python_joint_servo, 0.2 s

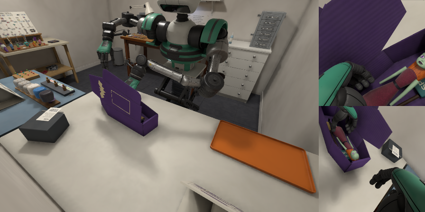R joints 78 107 -64 138 93 -51 7, 393 -299 941, 0 1 -100, 90 44 0, 80, tips 16 0 125, 24 94 125, 7 95 125, -10 40 66, -22 39 59. L joints 67 22 -66 105 29 -89 61, 532 -13 847, 0 -1 -100, -99 10 0, 58, tips 15 -11 124, 21 -85 126, 4 -83 125, -12 -84 122, -27 -86 109. Torso joints 196. Base. Camera 917 463 1272, -66 -47 -59, -59 80 3
right.servo_j([1.358, 1.864, -1.123, 2.400, 1.624, -0.890, 0.130])
right.gripper.move(0.080)
right.move_thumb(0.016, 0.000, 0.125)
right.move_index(0.024, 0.094, 0.125)
right.move_middle(0.007, 0.095, 0.125)
right.move_ring(-0.010, 0.040, 0.066)
right.move_little(-0.022, 0.039, 0.059)
left.servo_j([1.170, 0.391, -1.144, 1.825, 0.502, -1.549, 1.067])
left.gripper.move(0.058)
left.move_thumb(0.015, -0.011, 0.124)
left.move_index(0.021, -0.085, 0.126)
left.move_middle(0.004, -0.083, 0.125)
left.move_ring(-0.012, -0.084, 0.122)
left.move_little(-0.027, -0.086, 0.109)
torso.move(0.196)
base.move(0.000, 0.000, 0.000)

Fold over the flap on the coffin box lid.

right.move_thumb(0.015, 0.000, 0.125)
right.move_middle(0.006, 0.094, 0.125)
right.move_ring(-0.010, 0.040, 0.067)
right.move_little(-0.021, 0.039, 0.060)
left.servo_j([1.229, 0.377, -1.082, 1.874, 0.566, -1.658, 1.051])
left.move_thumb(0.015, -0.010, 0.124)
left.move_index(0.021, -0.083, 0.126)
left.move_ring(-0.013, -0.084, 0.122)
